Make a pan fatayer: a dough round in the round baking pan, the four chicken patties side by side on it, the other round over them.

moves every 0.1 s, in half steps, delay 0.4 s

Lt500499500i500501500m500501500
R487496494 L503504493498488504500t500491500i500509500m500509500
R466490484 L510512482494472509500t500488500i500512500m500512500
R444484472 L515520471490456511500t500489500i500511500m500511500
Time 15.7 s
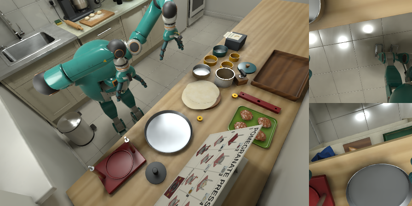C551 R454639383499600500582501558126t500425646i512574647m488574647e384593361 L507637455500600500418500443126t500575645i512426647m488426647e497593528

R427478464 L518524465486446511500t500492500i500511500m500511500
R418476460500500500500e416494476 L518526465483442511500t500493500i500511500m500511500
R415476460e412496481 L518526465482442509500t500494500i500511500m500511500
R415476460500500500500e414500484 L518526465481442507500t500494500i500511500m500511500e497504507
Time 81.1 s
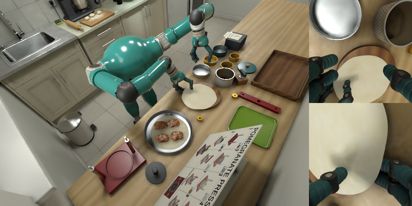C551 R527682419552585490417553516034t500474646i512525646m488525646e454621364 L552645442521597485578474443060t500539645i512463647m488462647e568613515

R496488473500482500500i500499500
R498486480500486500500
R499490488500490500500
R500496497500496500500
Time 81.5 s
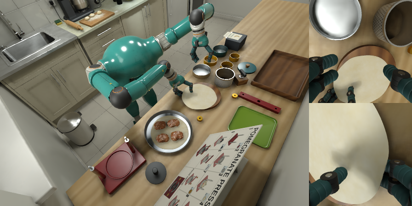C551 R526682412553585495416553509035t500474646i512526647m488525647e447621358 L552645442521597485578474443060t500539645i512463647m488462647e568613515

hold
hold
R497498500t500502500i500498500m500498500
R493496500t500505500i500495500m500495500
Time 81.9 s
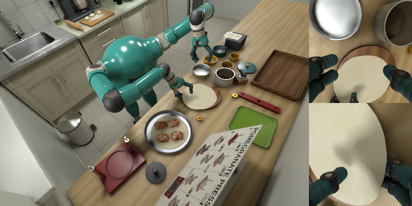C551 R526679407553585501415553499034t500474646i512525647m488525647e442621354 L552645442521597485578474443060t500539645i512463647m488462647e568613515

R493494500t500505500i500495500
R493496500t500505500i500495500m500495500
R493496500t500505500i500495500m500495500
R493494500t500505500i500495500m500495500
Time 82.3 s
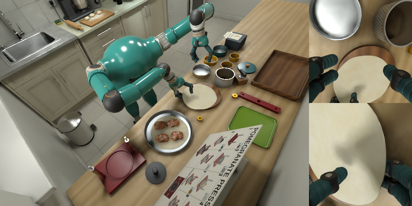C551 R525679407553585501415553499034t500474645i512525647m488525647e442621354 L552645442521597485578474443060t500539645i512463647m488462647e568613515

Rt500505500i500495500m500495500
R500496500t500505500i500495500m500495500
Rt500505500i500495500m500495500
R502496499t500505500i500495500m500495500
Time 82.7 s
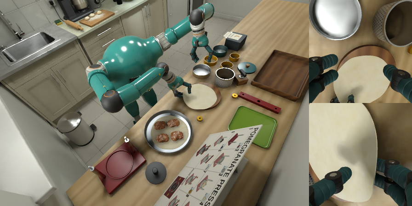C551 R524678407553585501415553499022t500480645i512519647m488519647e441620354 L552645442521597485578474443060t500539645i512463647m488462647e568613515

Rt500505500i500495500m500495500
R502496499t500505500i500495500m500495500
Rt500505500i500494500m500495500
R503494500t500505500i500494500m500495500
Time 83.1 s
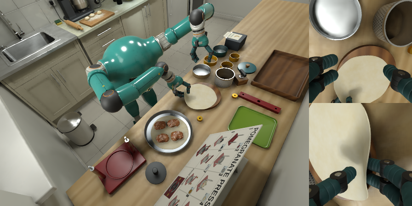C551 R523677407553585501415553499010t500487645i512513647m488514647e440620354 L552645442521597485578474443060t500539645i512463647m488462647e568613515

R508480501t500505500i500494500m500494500
R516460501t500506499i500493499m500494499
R523446501t500503499i500497499m500497499
R530434501t500507497i500493497m500494497
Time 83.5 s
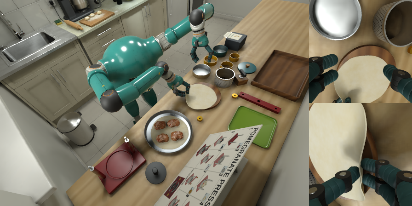C551 R524677407553585501415553499000t500492646i512508647m488508647e440619354 L552645442521597485578474443060t500539645i512463647m488462647e568613515

R537426501t500508496m500493497
R544420501e519458531
R550416502
R553414502
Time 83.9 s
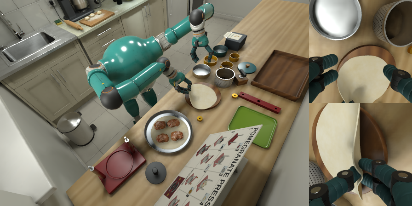C551 R527669407553585501415553499000t500493647i512506648m488506648e441616356 L552645442521597485578474443060t500539645i512463647m488462647e568613515

R554416501
R554420501
R549426500
R542430500499502498500
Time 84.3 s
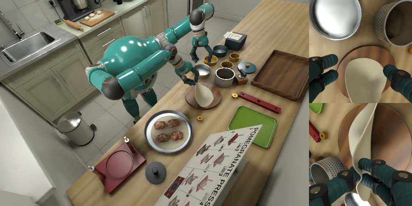C551 R536652408553585501415553499000t500494647i512505648m488506648e446608362 L552645442521597485578474443060t500539645i512463647m488462647e568613515

R528438495499506498500
R516446484499506498500e504474527
R494464456502508499500e484484494
R471484427502508499500e464496462
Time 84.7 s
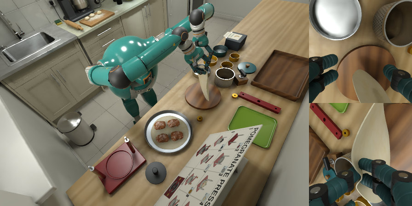C551 R547635408553585501415553499000t500494647i512505648m488506648e453602371 L552645442521597485578474443060t500539645i512463647m488462647e568613515

R456496409500508500500e449504445
R451502405500508500500e443508442
R449502406500508500500
R449502406500508500500
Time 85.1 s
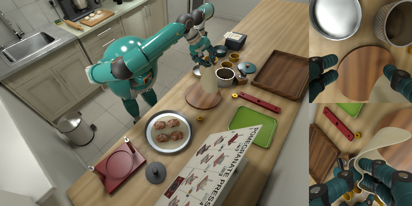C551 R551624404553585498415553503000t500494647i512505648m488506648e454597376 L552645442521597485578474443060t500539645i512463647m488462647e568613515

R451500405500510500500
R451502405498510501500
R451506405498508501500e444512466
R452510409500508500500e444512468
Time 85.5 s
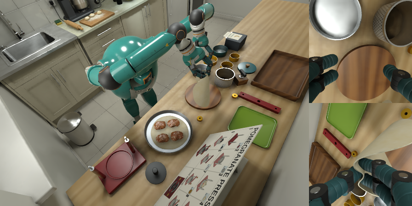C551 R541624384553585496416553508000t500494647i512505648m488506648e442599364 L552645442521597485578474443060t500539645i512463647m488462647e568613515

R456518419500508500500e452514473
R465520432500506500500
R473518448500504500500
R482512464500504500500
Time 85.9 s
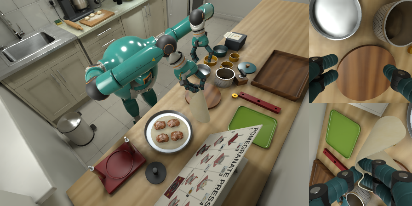C551 R530624363553585492417553513000t500494647i512505648m488506648e430602356 L552645442521597485578474443060t500539645i512463647m488462647e568613515

R492508481
R498502494
R500500500
hold
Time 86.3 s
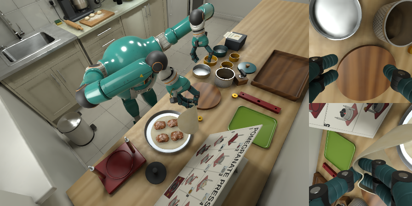C551 R522628348553584490417554517000t500494647i512505648m488506648e421606350 L552645442521597485578474443060t500539645i512463647m488462647e568613515

hold
hold
hold
hold
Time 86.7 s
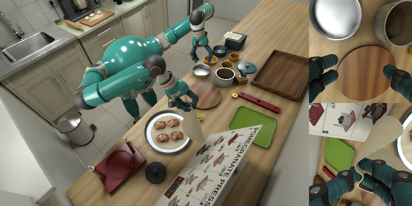C551 R521629346552584489417554518000t500494647i512505648m488506648e420607350 L552645442521597485578474443060t500539645i512463647m488462647e568613515

hold
hold
hold
hold
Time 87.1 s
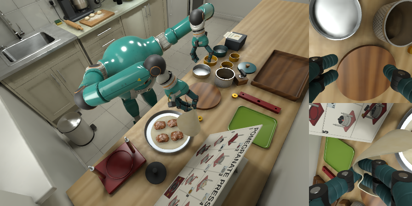C551 R521629346552584489417553518000t500494647i512505648m488506648e420607350 L552645442521597485578474443060t500539645i512463647m488462647e568613515

hold
R498526501
R496552501
R477558502
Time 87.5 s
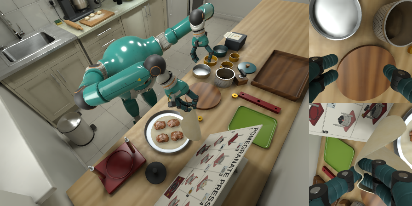C551 R521629346552584489417553518000t500494647i512505648m488506648e420607350 L552645442521597485578474443060t500539645i512463647m488462647e568613515

R457550508
R445542512e441512485
R440540512
R443544513
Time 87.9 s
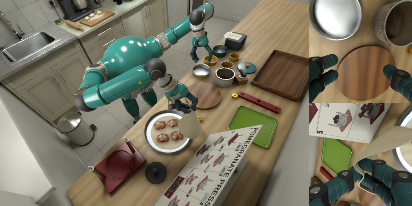C551 R520635346552585489417553518000t500494647i512505648m488506648e419609348 L552645442521597485578474443060t500539645i512463647m488462647e568613515

R449552511
R452556509
R455560509
R460560509
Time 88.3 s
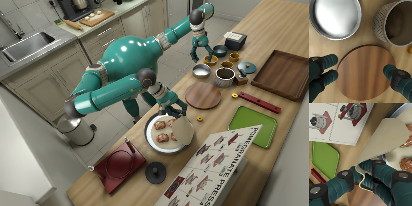C551 R510644348553584489418554518000t500494647i512505648m488506648e407613345 L552645442521597485578474443060t500539645i512463647m488462647e568612515

R461560507
R461558507e462516502
R463556506501500502500e462512502
R463552506
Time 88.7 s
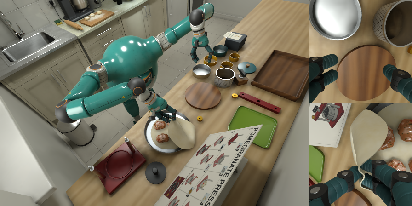C551 R500655350553584489418554518000t500494647i512505648m488506648e396618343 L552645442521597485578474443060t500539645i512463647m488462647e568612515

R461548507
R460540509
R460528509
R461518507
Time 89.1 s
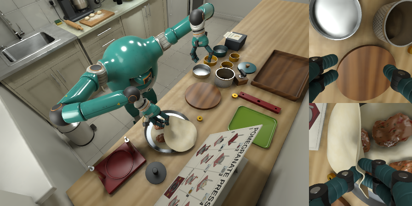C551 R491669352552585489417553518000t500494647i512505648m488506648e387622343 L552645442521597485578474443060t500539645i512463647m488462647e568613515

R464510508
R469504507
R470502506t500508497
R481502504
